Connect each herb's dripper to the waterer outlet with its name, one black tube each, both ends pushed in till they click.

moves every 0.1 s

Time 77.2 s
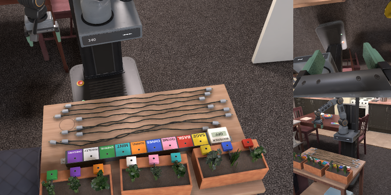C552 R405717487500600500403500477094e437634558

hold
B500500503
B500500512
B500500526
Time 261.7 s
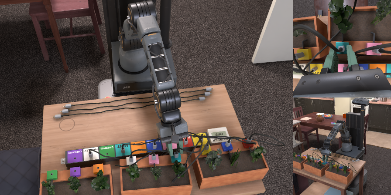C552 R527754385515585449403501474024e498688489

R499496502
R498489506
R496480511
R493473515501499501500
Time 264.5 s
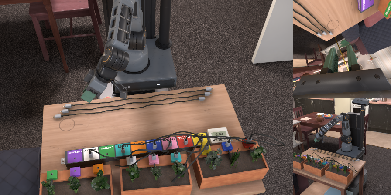C552 R445737433440578481498474403024e486674524

R464521514507489514500
R464523513507488515500
R465525513507488515500
R467526512507488515500
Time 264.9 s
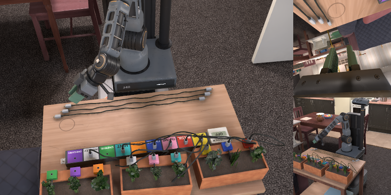C552 R431746439429567477518486403024e485674524

R467528510507489514500
R467532508506490512500
R470533506504493509500
R477530503502496505500
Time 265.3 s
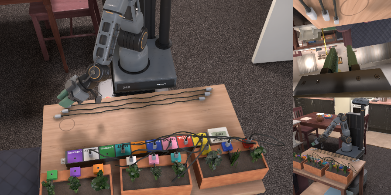C552 R417759442422556472533499406024e481676517

R484525501
R489519499500499501500
R494512499
R497506499
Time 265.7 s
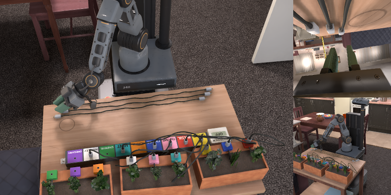C552 R412767443422555471535501406024e476678510

hold
hold
hold
R500504497
R499509495500499500500
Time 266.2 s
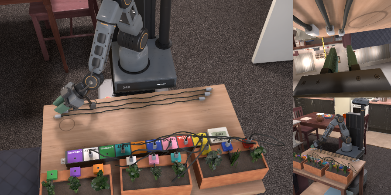C552 R412768442422555471535500406024e476678509

R498513495
R498513497499499500500
R499511498
R500509499
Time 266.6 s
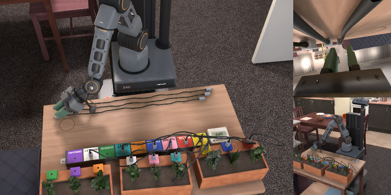C552 R411773441422555469537500407024e474680505

R500508500
R500507500
R500504500
hold
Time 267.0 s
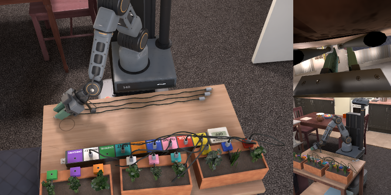C552 R411776440422554469537500407024e473681503

hold
R501502500500500500476
hold
hold
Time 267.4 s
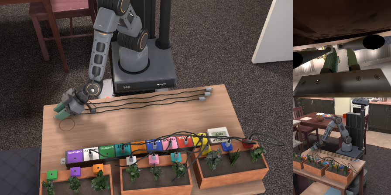C552 R411776440422554469537500407024e473681503

hold
hold
hold
hold
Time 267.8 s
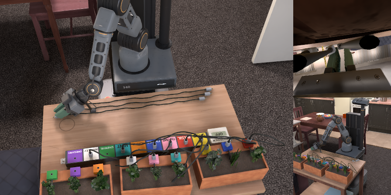C552 R411776441422554469537500407013e473681503

hold
R500499500
R500496500
R501493499
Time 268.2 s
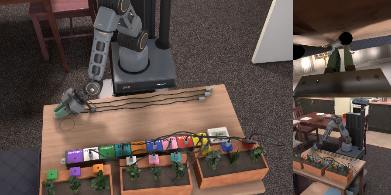C552 R411775441422554469537500407012e473681503

R502491497
R503491495
R503491494
R502494496
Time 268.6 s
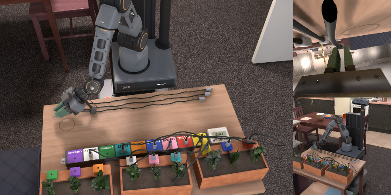C552 R412771439422554469537500407012e474680505

hold
hold
hold
R502494501
R505486501
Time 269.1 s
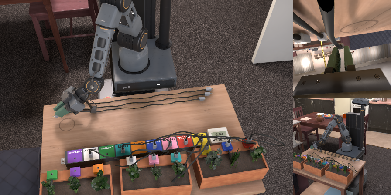C552 R413769439422554469537500407012e475679506

R508477502498502497500
R509472501496506494500
R509471501493509491500
R508474499492511489500
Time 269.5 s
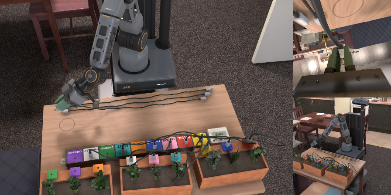C552 R417758439425559472527490404012e479676514

R507477498491513488500
R507478497491513487500
R508480497491513488500
R508480496490513488500
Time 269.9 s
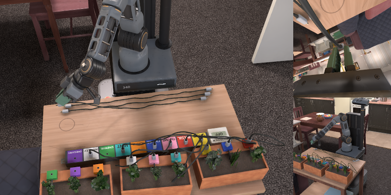C552 R420749438431568477506474404012e482675519

R508481493490514487500
R508482491491513487500
R508485488491513488500
R509487486491513488500
